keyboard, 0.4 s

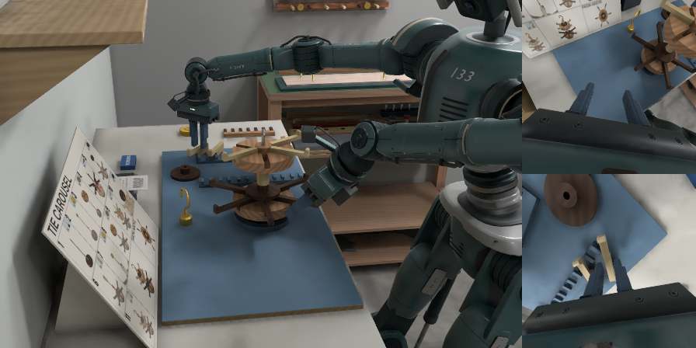R -169 699 1610, -1 100 -2, -86 1 50, 20. L 77 561 1002, -52 78 35, 56 1 83, 52. Base. Camera 756, 0 44 90, 100 -1 0

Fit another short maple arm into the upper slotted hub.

R> f7 s1
